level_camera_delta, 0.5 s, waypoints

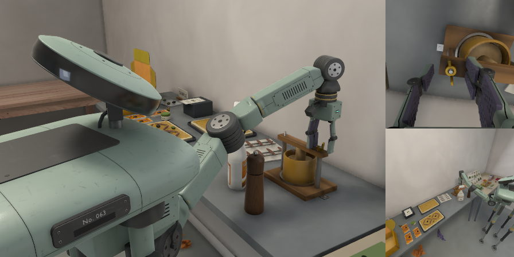R 396 448 1084, 0 100 0, -60 0 80, 53. Base. Camera 621, -1 33 94, 100 3 0

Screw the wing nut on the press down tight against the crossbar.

R500499501500372500500 B500500500
